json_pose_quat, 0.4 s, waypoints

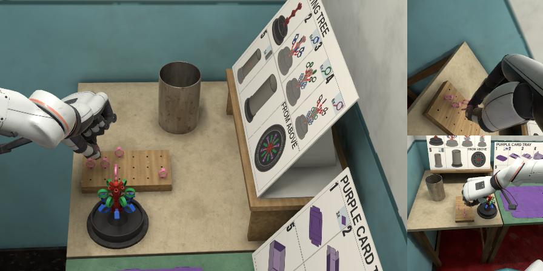R 564 35 123, 36 -9 -93, 46 88 10, 0, tips 21 59 176, 24 74 178, 9 62 93, -14 58 83, -30 58 75. Base. Camera 134 -906 1157, 44 57 -69, 83 -56 6
{"arm": {"position": [0.564, 0.035, 0.123], "rotation": [0.190, 0.240, 0.952, 0.003], "gripper": 0.000, "thumb": [0.021, 0.059, 0.176], "index": [0.024, 0.074, 0.178], "middle": [0.009, 0.062, 0.093], "ring": [-0.014, 0.058, 0.083], "little": [-0.030, 0.058, 0.075]}, "base": [0.000, 0.000, 0.000]}

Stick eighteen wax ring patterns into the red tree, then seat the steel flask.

{"arm": {"position": [0.596, -0.003, 0.166], "rotation": [0.063, 0.169, 0.983, 0.024], "thumb": [0.022, 0.064, 0.174], "index": [0.025, 0.069, 0.176], "middle": [0.009, 0.063, 0.089], "ring": [-0.015, 0.061, 0.080], "little": [-0.031, 0.059, 0.072]}}
